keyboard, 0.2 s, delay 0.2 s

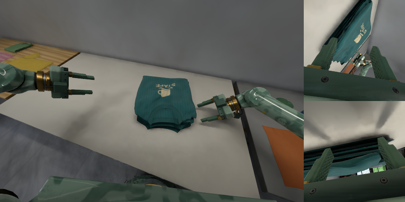R 261 453 283, -76 64 7, -8 0 -100, 80. L -270 303 328, 75 51 43, 36 -85 38, 59. Base. Camera 487, 0 78 62, 100 0 0

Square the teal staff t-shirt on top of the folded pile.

R> a2 f1
